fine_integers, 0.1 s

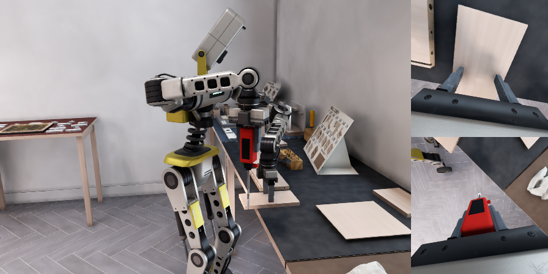R 469 -386 1119, -1 -1 -100, 100 7 -1, 42. L 394 -78 828, 1 1 -100, 64 -77 0, 70. Base. Camera 969 -1331 1432, -55 79 -25, 82 56 -3
46858,-38560,111940,21363,22978,-203,4180,39393,-7849,82793,-29502,-10712,-147,7037,0,0,0

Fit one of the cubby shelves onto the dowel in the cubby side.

46923,-38597,112017,21367,22982,-200,3199,38393,-8401,81894,-29533,-10715,-7,7003,-5,2,2
